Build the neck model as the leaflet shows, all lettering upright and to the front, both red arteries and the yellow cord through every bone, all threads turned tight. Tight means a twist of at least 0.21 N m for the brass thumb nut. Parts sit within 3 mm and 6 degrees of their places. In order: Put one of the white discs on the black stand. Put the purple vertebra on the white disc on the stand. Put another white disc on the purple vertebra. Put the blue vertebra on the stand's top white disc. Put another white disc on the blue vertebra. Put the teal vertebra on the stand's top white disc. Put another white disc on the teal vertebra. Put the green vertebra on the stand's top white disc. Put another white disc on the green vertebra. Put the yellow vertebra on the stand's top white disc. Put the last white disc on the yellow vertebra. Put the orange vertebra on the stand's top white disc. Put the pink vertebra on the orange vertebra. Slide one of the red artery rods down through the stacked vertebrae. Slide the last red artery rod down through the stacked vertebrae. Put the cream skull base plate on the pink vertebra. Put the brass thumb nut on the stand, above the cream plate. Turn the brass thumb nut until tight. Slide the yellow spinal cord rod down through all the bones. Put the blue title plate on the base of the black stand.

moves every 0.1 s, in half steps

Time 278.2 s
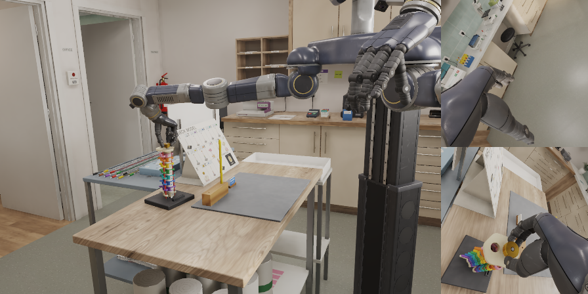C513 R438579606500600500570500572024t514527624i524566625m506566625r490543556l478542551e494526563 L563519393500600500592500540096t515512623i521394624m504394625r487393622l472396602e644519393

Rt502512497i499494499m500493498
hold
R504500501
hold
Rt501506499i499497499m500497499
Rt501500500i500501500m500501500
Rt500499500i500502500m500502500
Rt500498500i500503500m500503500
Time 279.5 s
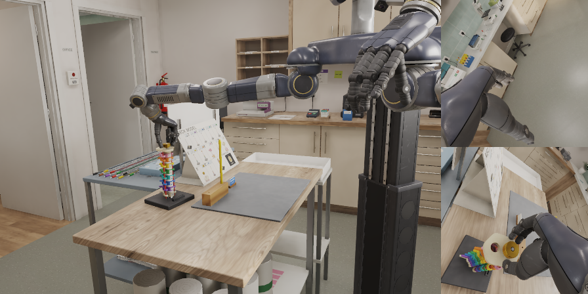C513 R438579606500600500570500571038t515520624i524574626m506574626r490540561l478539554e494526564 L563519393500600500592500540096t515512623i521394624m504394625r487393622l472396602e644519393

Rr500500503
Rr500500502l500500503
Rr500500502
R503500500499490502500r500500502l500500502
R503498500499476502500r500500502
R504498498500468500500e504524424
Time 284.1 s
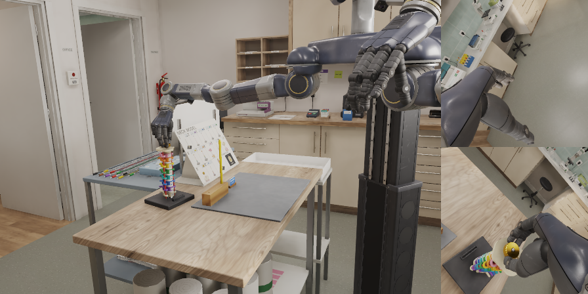C513 R439579606499600500473500404024t515526624i524565625m506566625r490541561l479540556e501529586 L563518393500600500592500540096t515512623i521394624m504394625r487393622l472396602e644519393

R503498500501540498500t501515496i498492498m500491497r500500497l500500498e481528434
R503498500500556500500t502516496l500500498
R503498500500568500500t502517496m500490497r500501497l500501498
R502498501501576498500t502519494i498491497m499489496l500501498
R502498501501590498500r500501498
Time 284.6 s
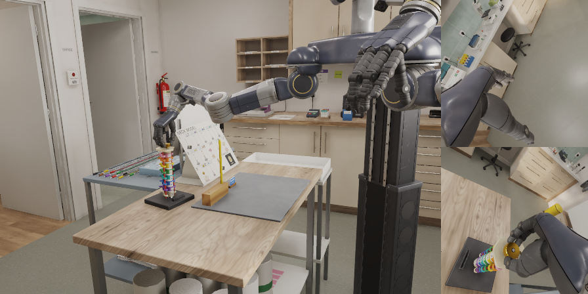C513 R439579606500600500426500432024t514526624i524564626m506566625r490541558l478541552e497539565 L563519393500600500592500540096t515512623i521394624m504394625r487393622l472396602e644519393

R503498502503602500500r500501499l500501499e505530394
R503498502503606500500r500501499l500501499
R504498501500604500500e520522401
R506498502500604500500
R506498502501602498500
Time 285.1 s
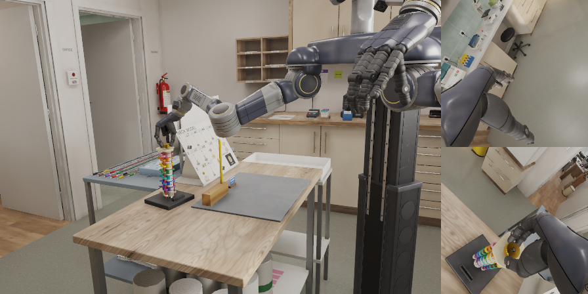C513 R438579606500600500406500533023t514527624i524565625m505567625r490542556l478542551e501546538 L563519393500600500592500540096t515512623i521394624m504394625r487393622l472396602e644519393

R506498502501598498500e521502438
R506498502501594498500
R504498501501592498500t502517496i499489497r499501499e507492475
R504498501501592498500
R506498499500594497500
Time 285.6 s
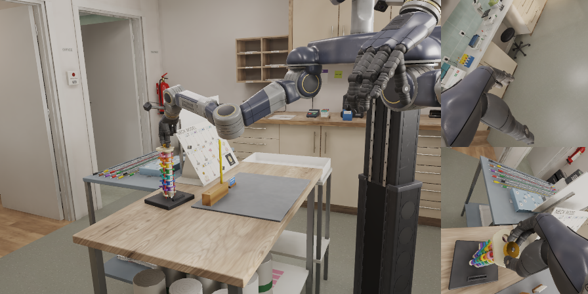C513 R438579606499600500458500591023t515528624i525565626m505566625r490543556l478542551e504546528 L563519393500600500592500540096t515512623i521394624m504394625r487393622l472396602e644519393

R506500499500594497500
R504500501500594497500
R504500501498590499500
R506500499498582499500e467444578
R506500499498568499500
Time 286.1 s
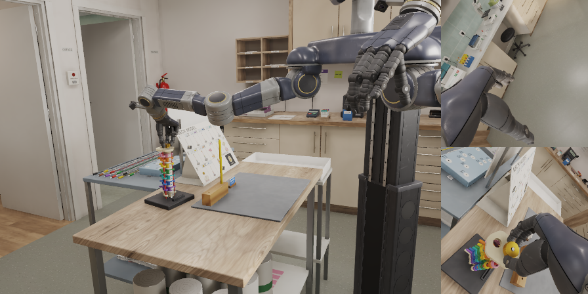C513 R438579606500600500546500589023t516527624i525565626m505566625r489543556l478542551e497537544 L563519393500600500592500540096t515512623i521394624m504394625r487393622l472396602e644519393

R506498499498548499500
R506498499498524499500
hold
hold
Rt500516495i498491497m500491497
Rt500507498i499496499m500496499
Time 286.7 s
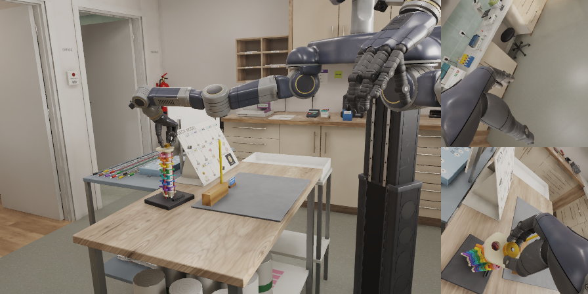C513 R438579606500600500560500580024t516526624i525565626m505566625r489543556l478542551e495531553 L563519393500600500592500540096t515512623i521394624m504394625r487393622l472396602e644519393

Rt500499500i500501500m500501500
Rt500498500i500502500m500502500
Rt500498500i500503500m500503500
Rt500497500i500504500m500504500
Rt499495500i499507500m500506500r500499502l500499501
Rt499496500r500498506l501498505
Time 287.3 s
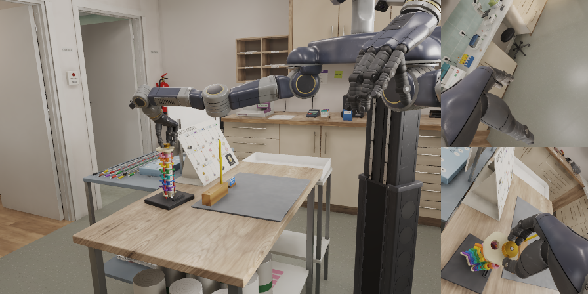C513 R439579606501600500560500580033t516522625i525571626m505571626r490543556l478542551e495531553 L563519393500600500592500540096t515512623i521394624m504394625r487393622l472396602e644519393

Rt499498500i499503500m501503500r500499505l500499503
Rr500499503l501498505
Rr501498504l501499504
Rl501499504
hold
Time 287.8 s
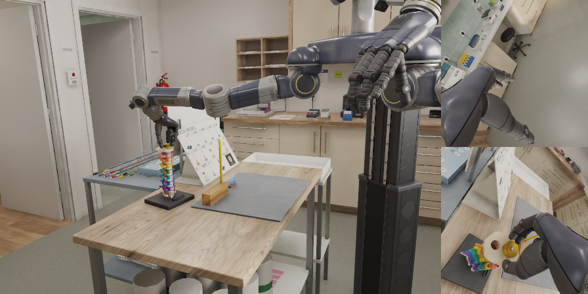C513 R439579606501600500560500580039t515520625i524574626m506574626r490540563l479539557e495531553 L563519393500600500592500540096t515512623i521394624m504394625r487393622l472396602e644519393

R503498500500486500500r500500502
R503498500500468500500l500500501
R503500500499446502500e519538424
R504498501502426501500r499501501
R504498501502414501500e532542421
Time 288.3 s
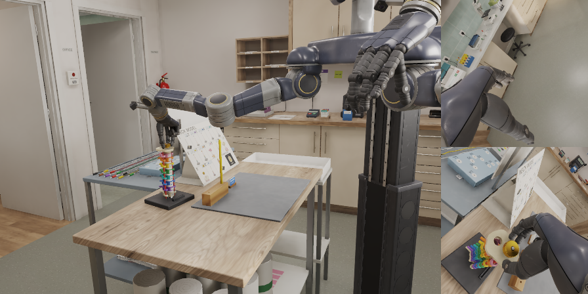C513 R439579606500600499532501595039t515520625i524574626m506574626r490539565l479539559e498539538 L563519393500600500592500540096t515512623i521394624m504394625r487393622l472396602e644519393

R502498501500408500500
R503498502500406500500e523514452
R505500504502406501500e517520475
R503500505502406501500e516550512
R502500504503404500500e509556540
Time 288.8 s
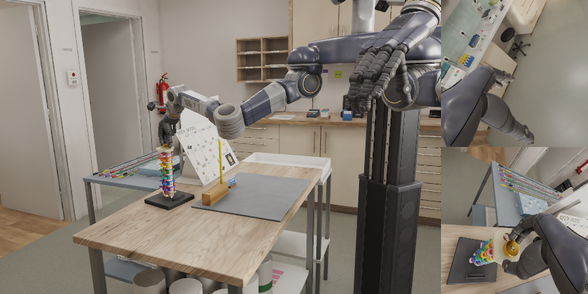C513 R439579606500600500441500581039t515520625i524574626m506574626r490540566l479539560e504548530 L563519393500600500592500540096t515512623i521394624m504394625r487393622l472396602e644519393

R502500501500402500500
R502500501498400499500
R502500501498398499500
R502500501497398500500
R502500501497398500500e475472590
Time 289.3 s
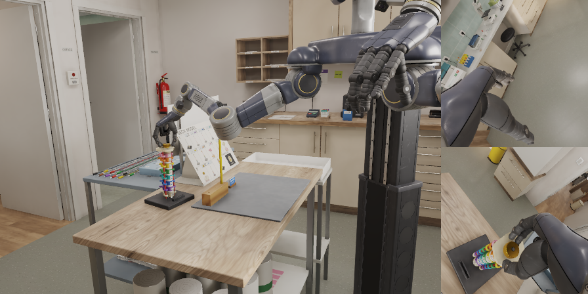C513 R439579606500600501400500499039t515520625i524574626m506574626r490540566l479539560e501549546 L563519393500600500592500540096t515512623i521394624m504394625r487393622l472396602e644519393

R503500502497396500500e478458592
R504500501497398500500
R503498500498402499500
R504498501498410499500
R506498502498428499500
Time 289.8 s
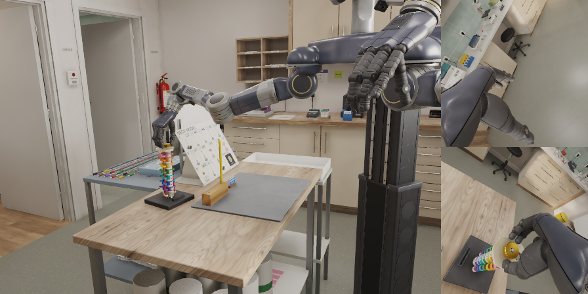C513 R438579606500600501435501424039t515520625i524574626m506574626r490540566l479539560e498539572 L563519393500600500592500540096t515512623i521394624m504394625r487393622l472396602e644519393

R504498501497448500500
R504498498499472502500
R506498499500490500500
hold
hold
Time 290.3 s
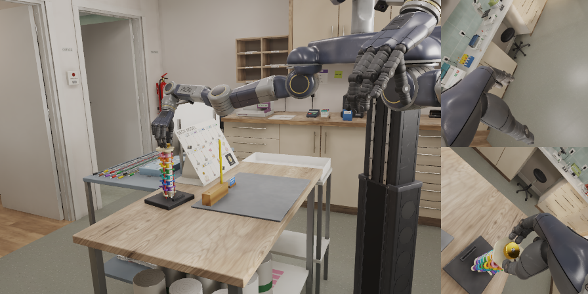C513 R439579606500600500463500407039t515520625i524574626m506574626r490540566l479539560e499534581 L563519393500600500592500540096t515512623i521394624m504394625r487393622l472396602e644519393

hold
R502500501
Rt500506500i500494500m500494500
hold
Ri500494500m500494500
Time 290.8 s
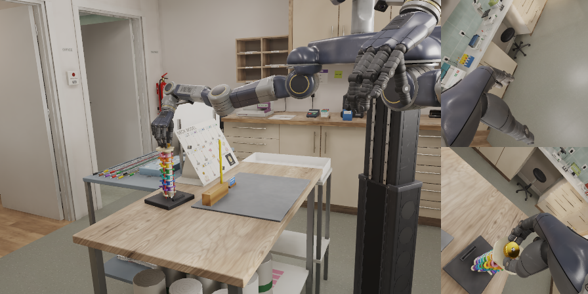C513 R439579606500600500463500407030t515524625i524569626m506569626r490540566l479539560e500534582 L563519393500600500592500540096t515512623i521394624m504394625r487393622l472396602e644519393

Rt500505500i500493500m500494500
Rt500500499i500493500m500499500
R503498500t500503499i499497499m500498499
Rt501511497i499496498m500495497r500500498l500500499
Rt501516496i499495497m500493497r500500497l501500497
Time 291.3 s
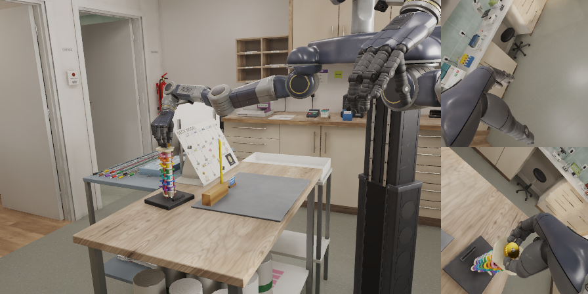C513 R439579606500600500463500407026t515525624i524566625m507567625r490540565l478539559e499534581 L563519393500600500592500540096t515512623i521394624m504394625r487393622l472396602e644519393

R502498501500508500500i499494498
R502498501500526500500t501513497r500500497l501501497
R500498500502548501500m499493498r500500497e487528439
R500498500502572501500t501514496i498492498m499492497l500500498
R500498500500586500500t501516496i498491498r500500497l500500498
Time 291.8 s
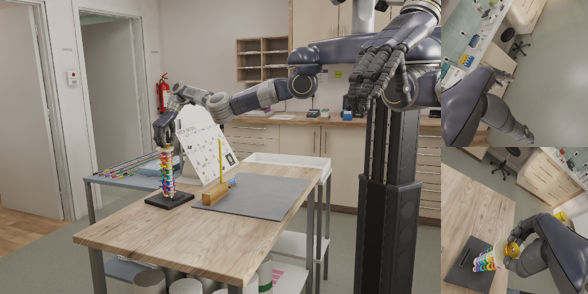C513 R439579606500600500433500425025t516526624i524566625m506567625r490540561l479540555e498540569 L563519393500600500592500540096t515512623i521394624m504394625r487393622l472396602e644519392

R500498500500594500500t501518495i498490498m500491497l500500498e501534404
R502498501500600500500r500501497l500501498
R502498501500602500500t501519495i499491497l500501498
R502500501501600498500r500501498l500501498e521524409
R503500502503600500500
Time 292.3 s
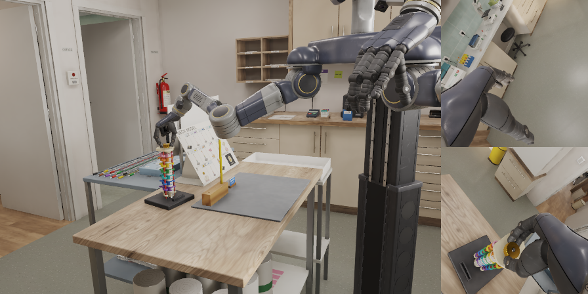C513 R438579606500600500402500518024t515527624i524565625m507567625r490541557l478541552e501548544 L563519393500600500592500540096t515512623i521394624m504394625r487393622l472396602e644519393

R503498502502594501500
R503498502500568500500t501518495r500501499l500501499
R503498502500544500500e507498475
R503498502500534500500t501516496i498492498r500502499
R503498502500532500500t501512497i498494498m499493497
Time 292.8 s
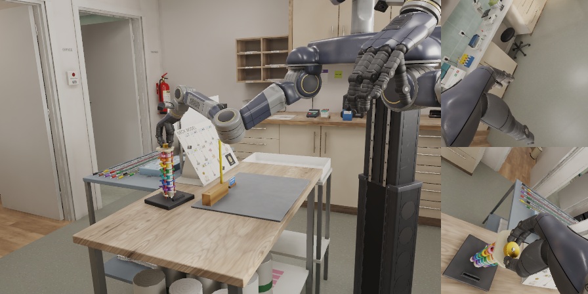C513 R438579606500600500423500564024t515527624i524566625m507567625r490542556l478542551e504550532 L563519393500600500592500540096t515512623i521394624m504394625r487393622l472396602e644519393

R503498502501530498500t501514496i498493498m499492497
R503498502501532498500t501517496i498491498m499491497
R503500502500550500500t501518495
R504500501500576500500i499490497
R504500501498594499500
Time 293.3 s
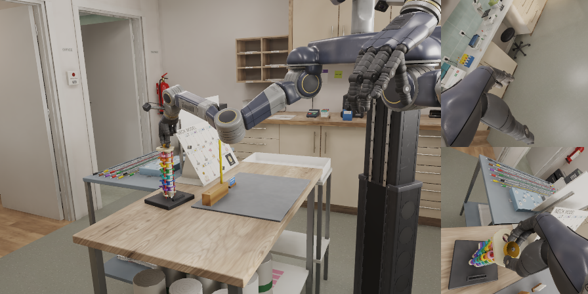C513 R438579606500600500467500595024t516528624i524566626m506567626r490543556l478542551e505550531 L563519393500600500592500540096t515512623i521394624m504394625r487393622l472396602e644519393

R503500502498600499500m500490496
R504498501500582500500
R504498501502552501500
R504498501500534500500
R504498501500528500500
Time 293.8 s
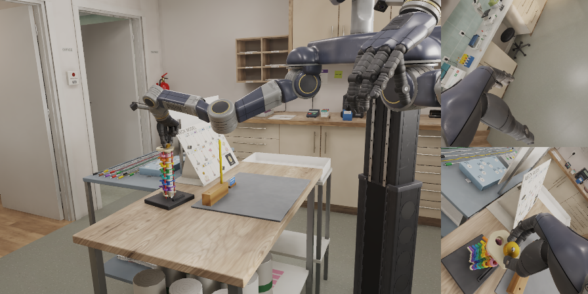C513 R438579606500600500522499597024t516527624i525566625m506567625r490543556l478542551e499543540 L563519393500600500592500540096t515512623i521394624m504394625r487393622l472396602e644519393

R504498501500528500500
R504498501497528500500
R504500501497528500500
R504500501500524500500
R506498499500518500500
